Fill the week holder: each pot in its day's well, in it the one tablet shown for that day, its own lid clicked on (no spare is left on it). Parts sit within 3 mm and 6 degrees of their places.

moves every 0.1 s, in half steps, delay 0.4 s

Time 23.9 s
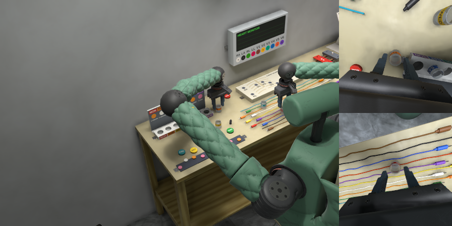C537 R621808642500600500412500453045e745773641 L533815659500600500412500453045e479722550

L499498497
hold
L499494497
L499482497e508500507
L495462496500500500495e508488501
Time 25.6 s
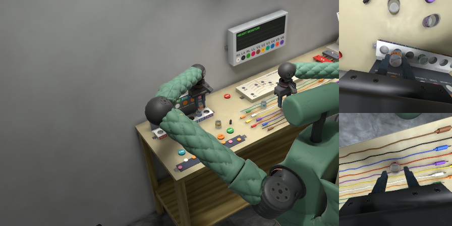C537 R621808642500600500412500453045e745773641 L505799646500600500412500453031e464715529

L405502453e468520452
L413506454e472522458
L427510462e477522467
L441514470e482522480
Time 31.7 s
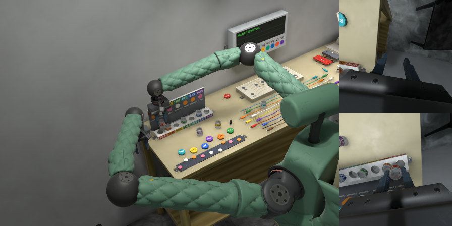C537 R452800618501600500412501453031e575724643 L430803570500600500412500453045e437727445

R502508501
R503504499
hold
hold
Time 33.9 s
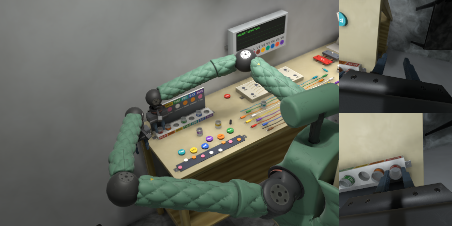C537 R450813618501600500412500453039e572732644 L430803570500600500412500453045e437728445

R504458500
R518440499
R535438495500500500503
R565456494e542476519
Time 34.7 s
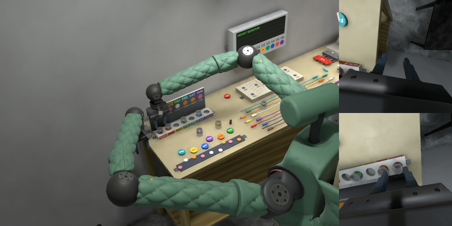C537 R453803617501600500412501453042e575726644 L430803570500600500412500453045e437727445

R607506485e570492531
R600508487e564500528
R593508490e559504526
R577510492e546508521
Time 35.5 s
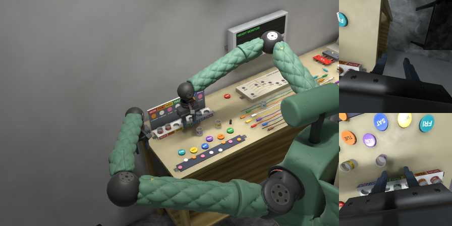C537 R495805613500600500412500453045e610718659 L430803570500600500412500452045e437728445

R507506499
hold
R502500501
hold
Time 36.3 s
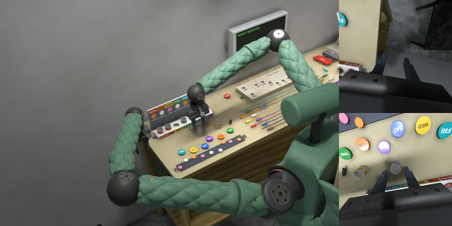C537 R503808612501600500412501453045e615718661 L430803570500600500412500453045e437728445

R502528501
R502516501
hold
hold
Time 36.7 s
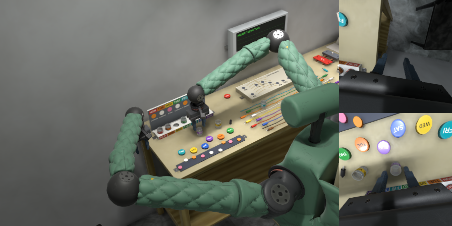C537 R503810612501600500412501453045e614719661 L430803570500600500412500453045e437728445

R503496499500500500483
hold
hold
R503498499499500502495
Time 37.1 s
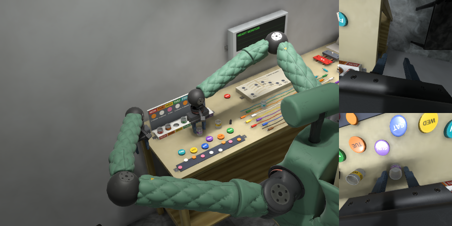C537 R503815612501600500412501453045e613722662 L430803570500600500412500453045e437728445

R503494499
R504482502
R505464504e500490496
R509440521e515482495
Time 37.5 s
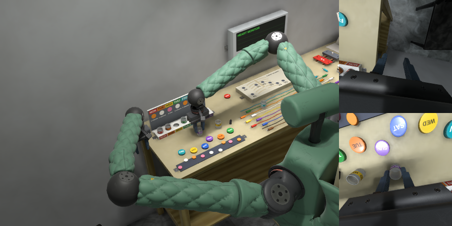C537 R503815612501600500412501453031e613722662 L430803570500600500412500453045e437728445

R514426540e530484501
R524438568e543498511
R530460590e549510518
R534482602e550522520
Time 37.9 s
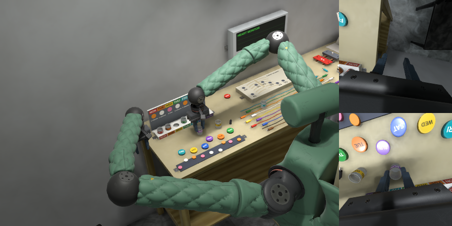C537 R503811612500600500412500453031e614720661 L430803570500600500412500453045e437728445

R534492602e546526519
R534498596e538528518
R530500590e533526515
R526510573e521524513
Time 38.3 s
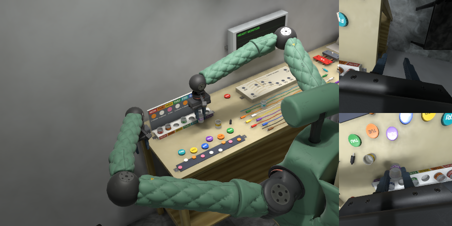C537 R508799628500600499412500453031e628718664 L430803570500600500412500453045e437727445

R521520554
R512524533
R507522516
R503518503
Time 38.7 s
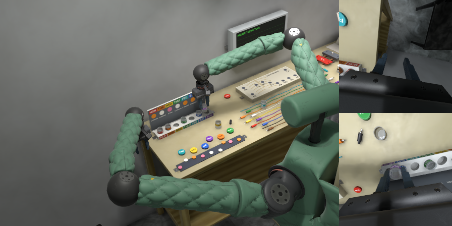C537 R513799646500600499412500453031e636721667 L430803570500600500412500452045e437728445

R502516501
R503510499
hold
hold
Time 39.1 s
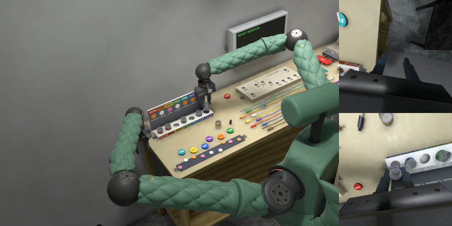C537 R516804654500600500412500452031e639725668 L430803570500600500412500452045e437728445

R502498501
hold
hold
R503504499
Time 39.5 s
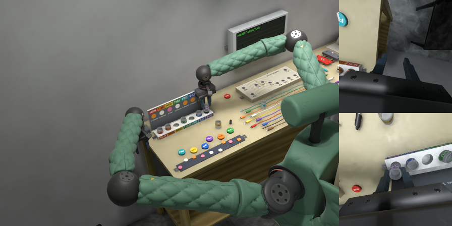C537 R516807654500600500412500453031e639726669 L430803570500600500412500453045e437728445

R503512499 L506496502
R503524499 L520496510
R502528501 L539498520
R502522501 L566498533e500488552
R503510499500500500511 L586498544e503482566
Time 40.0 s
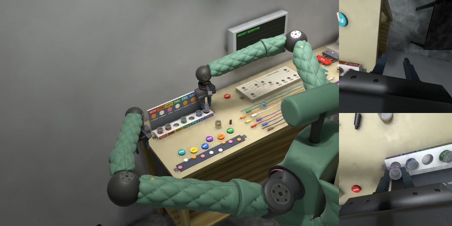C537 R516808654500600500412500453031e639726669 L430803570500600500412500453045e437728445

L596498550e505480573
L601500550e505484578
L600498552e508484581
L598500551e511486584
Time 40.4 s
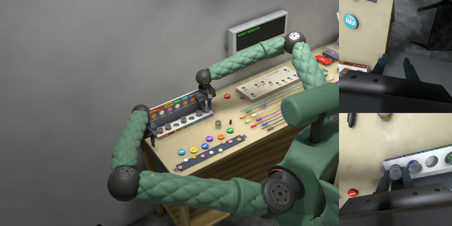C537 R516813654500600500412500453031e638729670 L439803575500600500412500453045e438726449

L596500550e513486585
R502494501 L597500548e515488586
R501476498e491492496 L600498552e518488589
R505454498e496484494 L596500550e521490591
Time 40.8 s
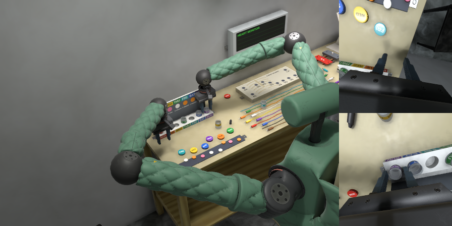C537 R516813654501600500412500453042e638729670 L462804587499600500412499452045e440720466

R520438499e513482495 L595498547e524490590
R540438501500500500503e536486497 L599498549e527492593
R573462502e562498502 L599498549e529496594
R598488503e584512506 L594500549e532496591
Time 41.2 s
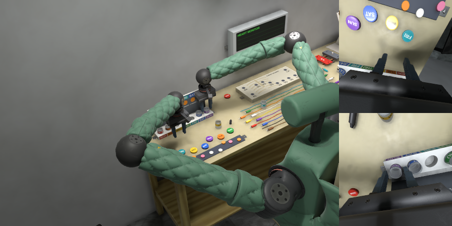C537 R516811654500600500412500453042e638728669 L479804597500600500412499452045e443716478

R613502505e599522506 L596500550e536498592
R613502505e601526502 L594500549e539500589
R613504503e602528498 L590502545e538504587
R612502500 L581502540e537506578
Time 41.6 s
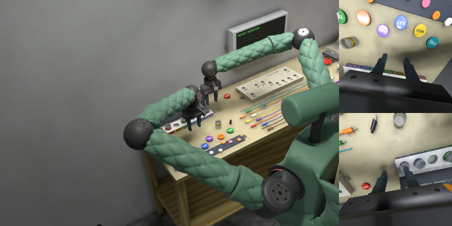C537 R527801654500600500412500453045e648724669 L499805607500600500412499452045e449713495

R610502501 L567502532e531508567
R610502501 L552506526e527510556
R610504501 L536506517e519512542
R611504502 L524508510e513514531
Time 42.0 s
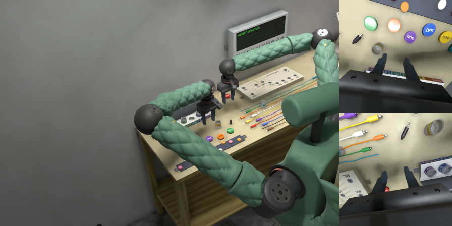C537 R550803656500600500412500453045e672728669 L518805618499600499412499452045e457710512

R603502501 L511506505
R598502503 L502506501
R584506502
R566508501
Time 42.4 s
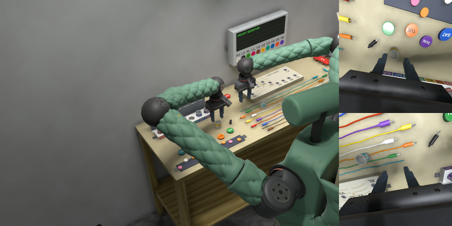C537 R576804657500600500412500452045e702739664 L529807624500600500412500452045e464710524

R546508499
R530510499
R513508499
R503504497
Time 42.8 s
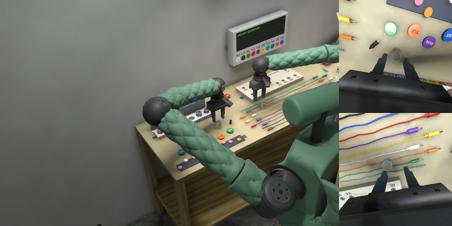C537 R592806658500600499412500453045e717748659 L530808624500600500412500452045e464711524

R499500497
hold
hold
hold
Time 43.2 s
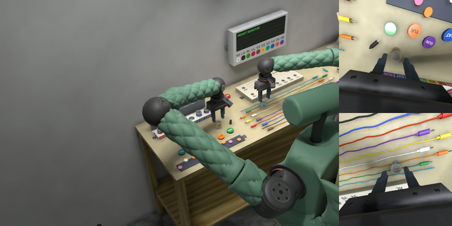C537 R598808658500600499412500453045e724754656 L529808624500600500412500453045e464711524

hold
hold
R498496495 L498498495
R496496494
L498498495
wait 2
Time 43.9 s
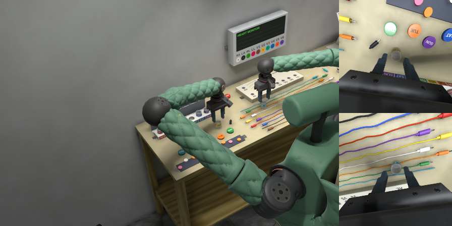C537 R598808658500600499412500453045e723754656 L529808624500600500412500453045e464711524

L499508497
L499522497
L499530497
L499528497
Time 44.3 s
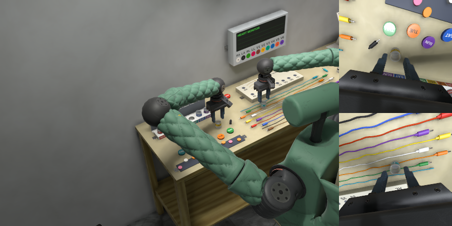C537 R597808658500600499412500453045e723753656 L529808624500600500412500453045e463711524

L501516498
L502504496
hold
L500496496500500500483
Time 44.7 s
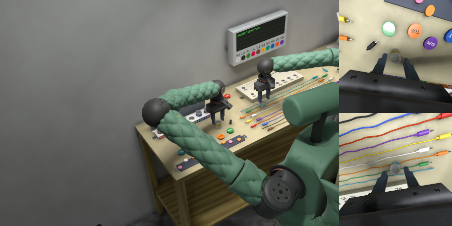C537 R597808658500600499412500453045e723753656 L529813624500600500412500453045e463713525

hold
hold
hold
L501494498e504502510
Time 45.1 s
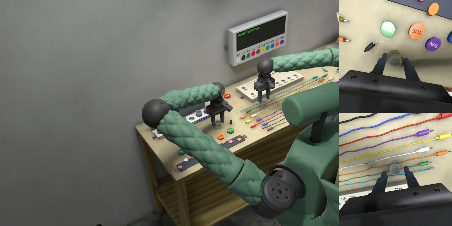C537 R597808658500600499412500453045e723753656 L529815623500600500412500453045e462714526

L501480498e505496504
L496458498500500500495e503490497
L481432499e498486484
L461418501e493484474
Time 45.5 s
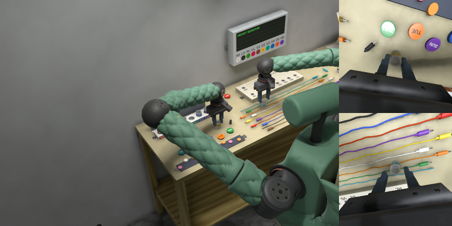C537 R597808658500600499412500453045e723753656 L529815623500600500412500453031e462714526

L429436505e482498469
L401466509e473516470
L386492510e467530476
L383498511e470532479
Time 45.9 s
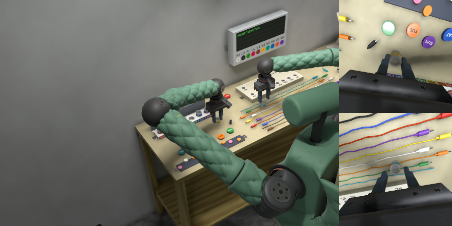C537 R597808658500600499412500453045e723753656 L527805624500600500412500453031e462709521

L383498511e473532482
L386498510e476534486
L390498509e480530490
L397498510e483530495
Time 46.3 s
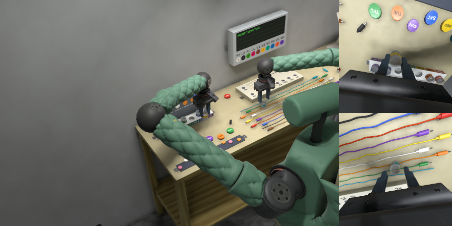C537 R597808658500600499412500453045e723753656 L506799626500600499412500453031e456713513

L416506509e488528504
L438516505e490528509
L465524501e493526512
L487524499e497522514
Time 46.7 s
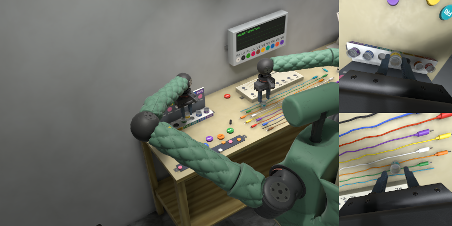C537 R597808658500600499412500453045e723753656 L485800628500600499412500453031e452716509

L499520497
L501516498
L501510498
hold
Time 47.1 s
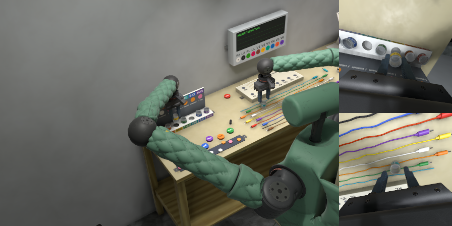C537 R597808658500600499412500453045e723753656 L471804630500600499412500453031e449721508

hold
hold
R501510498 L502504496
R501522498 L502514496
